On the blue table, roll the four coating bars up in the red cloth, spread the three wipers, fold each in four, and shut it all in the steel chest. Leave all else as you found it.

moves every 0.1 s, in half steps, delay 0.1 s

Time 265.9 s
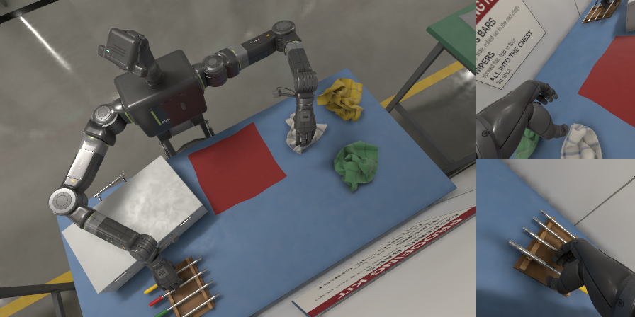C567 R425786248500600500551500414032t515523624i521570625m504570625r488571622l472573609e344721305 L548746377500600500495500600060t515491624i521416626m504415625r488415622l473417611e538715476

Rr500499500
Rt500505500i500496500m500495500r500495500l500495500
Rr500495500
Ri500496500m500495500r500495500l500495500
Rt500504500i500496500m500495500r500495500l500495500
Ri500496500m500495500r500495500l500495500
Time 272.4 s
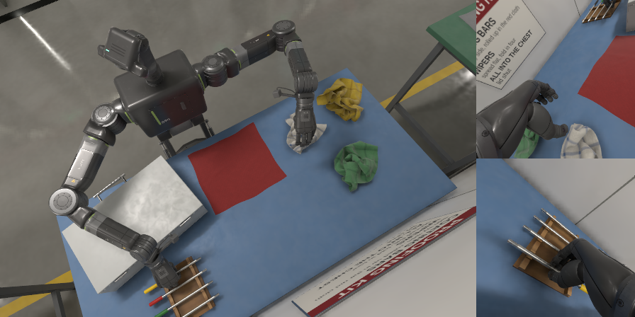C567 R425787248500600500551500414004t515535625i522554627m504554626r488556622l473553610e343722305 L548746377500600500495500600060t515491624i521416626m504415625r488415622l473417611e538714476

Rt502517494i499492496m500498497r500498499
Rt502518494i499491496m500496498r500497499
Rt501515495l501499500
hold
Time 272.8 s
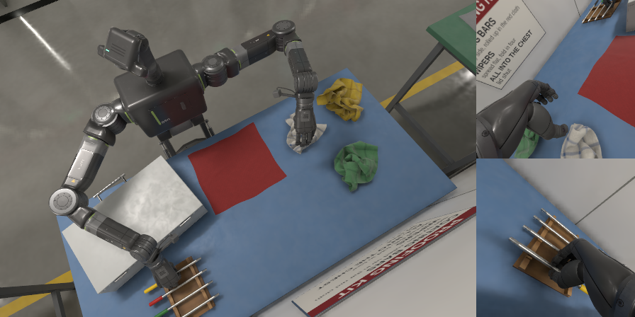C567 R425787248500600499551499414000t516541623i521552625m504552624r487555622l471551609e343722305 L548746377500600500495500600060t515491624i521416626m504415625r488415622l473417611e538714476

Ri499492497r501496498l502498499
hold
hold
Rt500505499i500496499r500498499l501499500
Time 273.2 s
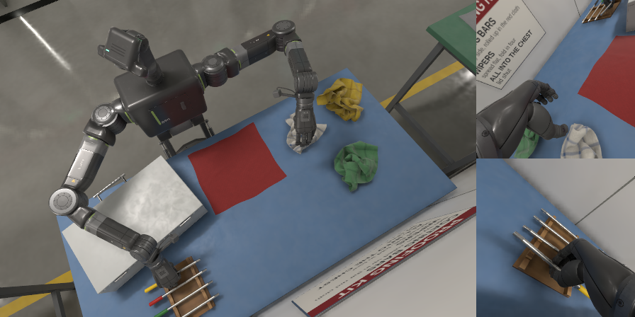C567 R425787248500600499552500414000t515542623i521552625m504551624r488554621l471551609e343722305 L548746377500600500495500600060t515491624i521416626m504415625r488415622l473417611e538714476

Rt500501500i501500500m500501500r499500500l500500501
Rt500499500i500501500r500501500l500501500
Rt500499499i500502499m500502500r500502500l500502500
Rt500498499i500502499m500503500r500503500
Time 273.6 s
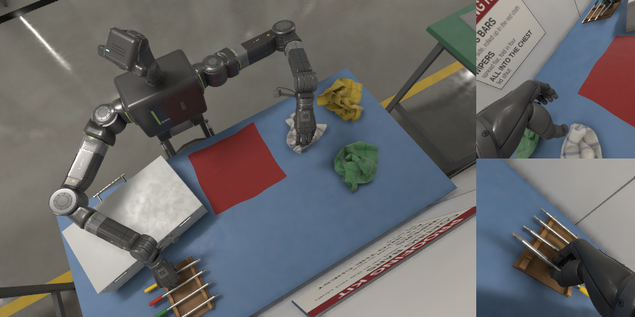C567 R425787248500600500551500414000t515540623i521553625m504552624r487556622l471552609e343722305 L548746377500600500495500600060t515491624i521416626m504415625r488415622l473417611e538714476

Rt500498500i500503500m500503500r500503500l500502500
Rt500489501i500511501m500510501r500509500l500512500
Rt500488501i500511500m500510500r500509500l501516500
Ri500508500m500510501l501512500
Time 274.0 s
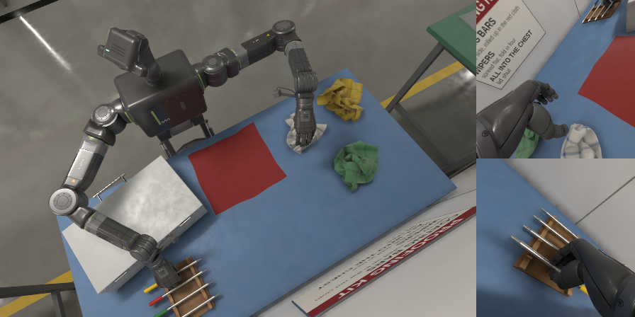C567 R425787248500600500551500414012t515533623i521560625m504560625r487563622l471560609e343722305 L548746377500600500495500600060t515491624i521416626m504415625r488415622l473417611e538714476

Rt500497501m500505501l501506500
hold
Ri500501500
hold
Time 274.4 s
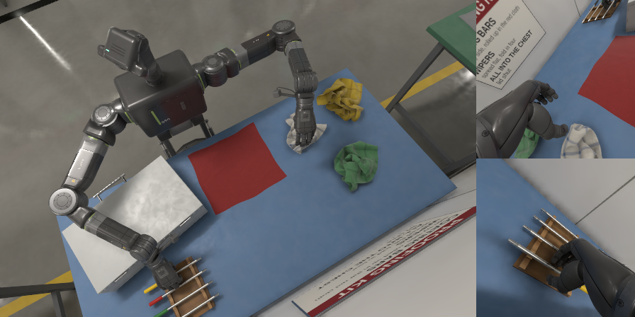C567 R425787248500600500551500414024t515527625i521566625m504567625r487567622l472569609e343722305 L548746377500600500495500600060t515491624i521416626m504415625r488415622l473417611e538714476

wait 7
R496498499
R493496496
R490494494
R490492494
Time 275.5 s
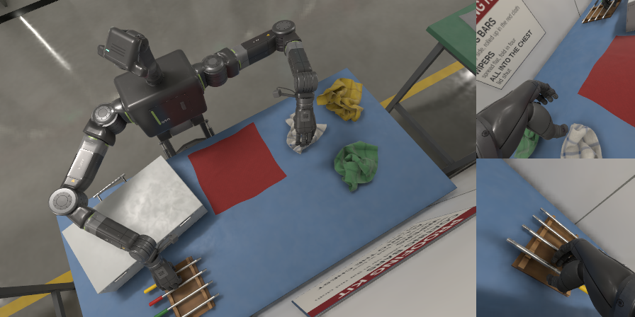C567 R424787247500600500551500414024t515527625i521566625m504567625r487567622l472569609e343722306 L548746377500600500495500600060t515491624i521416626m504415625r488415622l473417611e538714476

R490494496
hold
hold
hold
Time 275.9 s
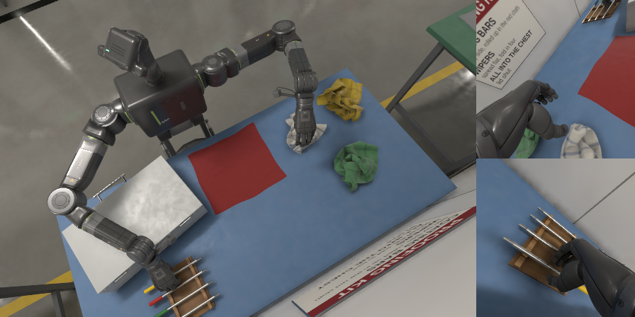C567 R423786247500600500551500414024t515527625i521566625m504567625r487567622l472569609e342722306 L548746377500600500495500600060t515491624i521416626m504415625r488415622l473417611e538714476

Rt500506500i500497501m500495500r500495500l500495500
hold
Rt500505500i500495500m500494500r500495500l500494500
Rt500505500i500493500m500494500r500495500l500494500
Rt500505500i500494500m500494500r500495500l500494500
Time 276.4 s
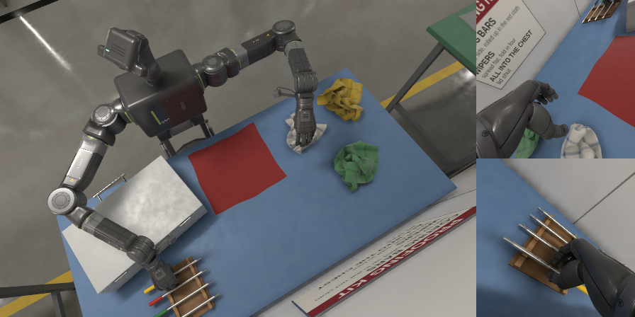C567 R423786247500600500551500414011t515534625i521561626m504560626r487561622l472562609e342722306 L548746377500600500495500600060t515491624i521416626m504415625r488415622l473417611e538714476

Rt500505500i500494500m500494500r500494500l500494500
Rt500500499i500493499m500499499r500494500l500494500
Rt500502499i500496499m500498499r500494500l501494500
Rt500508498i499497499m500498499r501498499
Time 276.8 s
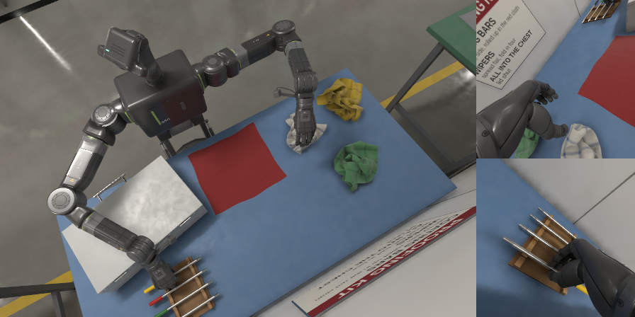C567 R423786247500600500551499414007t515534625i522555626m504556625r487555623l472554610e342722306 L548746377500600500495500600060t515491624i521416626m504415625r488415622l473417611e538714476

Rt501514496i499496498m500496499r501497499
Rm500497499
Rt501511496r500498499
Rt501511497r500497499
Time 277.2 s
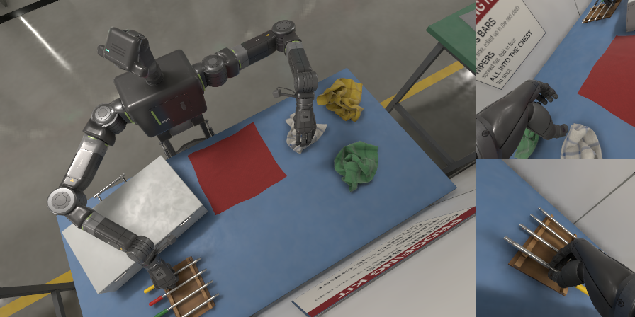C567 R423786247500600500551500414005t515536625i521556626m504556626r487556623l473552610e342722306 L548746377500600500495500600060t515491624i521416626m504415625r488415622l473417611e538714476

hold
hold
hold
R498500499
hold
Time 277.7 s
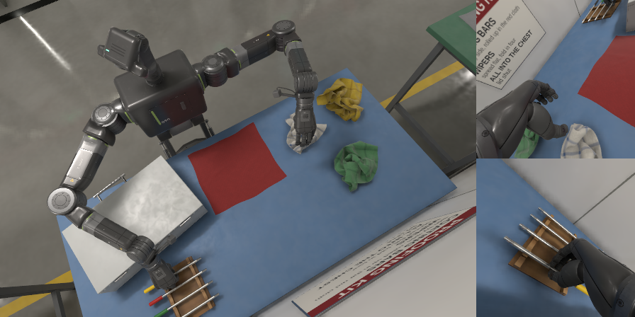C567 R423786247500600500551500414005t515536625i521556625m504556626r487555623l473552609e342722306 L548746377500600499495500600060t515491624i521416626m504415625r488415622l473417611e538714476

R499500502
hold
hold
hold
R497494500i500496499r501496498
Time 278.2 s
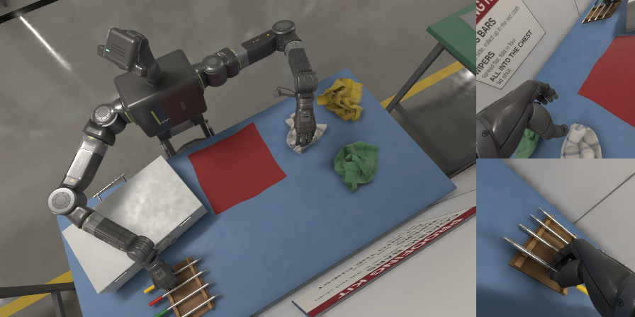C567 R423786247500600500551500414005t515536625i521556625m504556626r487556623l473552609e342722306 L548746377500600500495500600060t515491624i521416626m504415625r488415622l473417611e538714476

R497486500
R500480500
R500478500
R499480502t500510497m501495498r500498499
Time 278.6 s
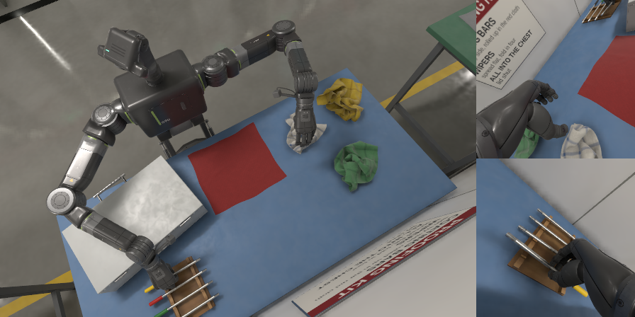C567 R423784247500600500551500414005t515537625i521556626m504557626r487554622l473552609e342721306 L548746377500600500495500600060t515491624i521416626m504415625r488415622l473417611e538714476

R499480502
R499480502e501486498
R499480502
R499486502
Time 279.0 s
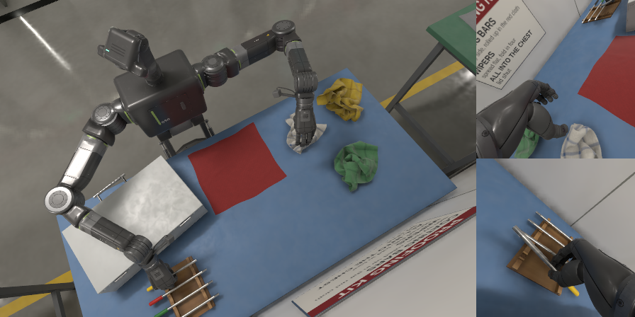C567 R423780247500600500551499414004t515537625i521556626m504557626r487553621l473552609e341718306 L548746377500600500495500600060t515491624i521416626m504415625r488415622l473417611e538714476

R499494502
hold
hold
hold
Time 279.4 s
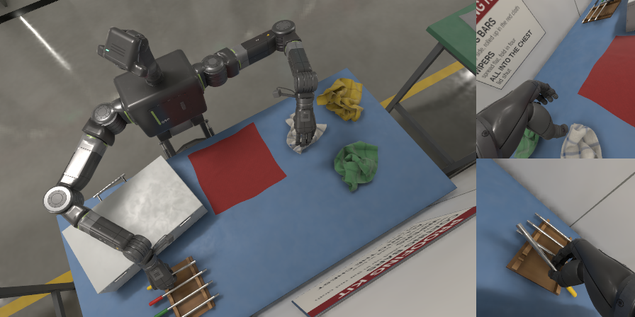C567 R423780247500600500551500414004t515537625i521556626m504557626r487553621l473552609e341718306 L548746377500600500495500600060t515491624i521416626m504415625r488415622l473417611e538714476

R500504500500498500500
R500510500t500508498m500494497
R499514502500496500500
R497514500500496500500
R497514500500496500500
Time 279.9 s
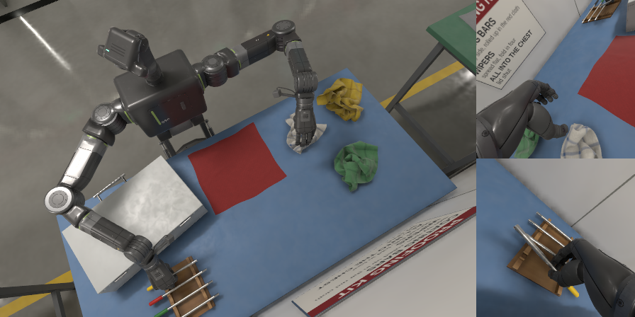C567 R423782247500600500553500415004t515537625i521556626m504556626r487553621l473552609e342719306 L548746377500600500495500600060t515491624i521416626m504415625r488415622l473417611e538714476

R497514500500496500500
R497514500500496500500
R497514500500496500500t500507498i500497499m500496498
R499510502t500502500i500499500m500499500
